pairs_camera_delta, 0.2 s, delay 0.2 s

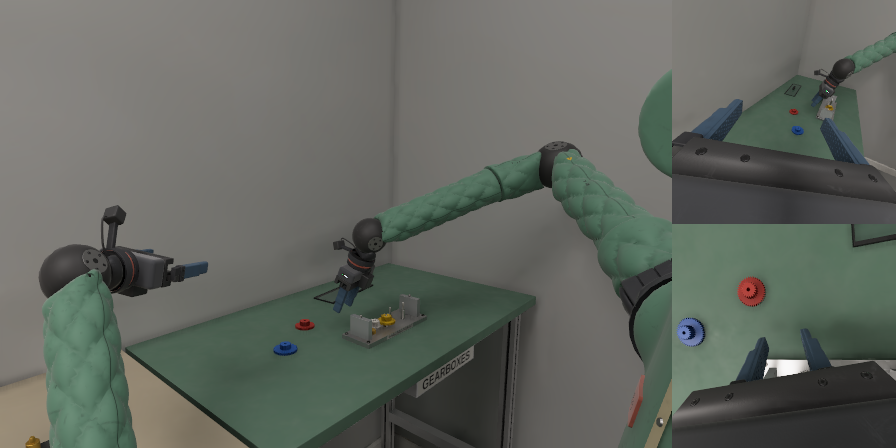R 20 211 1224, -31 88 37, 55 -16 82, 46. L -295 68 843, 32 -2 95, 93 17 -31, 110. Base. Camera 502, -1 -98 -18

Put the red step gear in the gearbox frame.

R: position x=-83 y=+6 z=+11 rotation rx=+0.2 ry=+7.7 rz=+2.0 | L: position x=+1 y=-1 z=+0 rotation rx=+0.0 ry=+0.0 rz=+0.1 | base forward=+0 left=+0 turn_left=+0.0
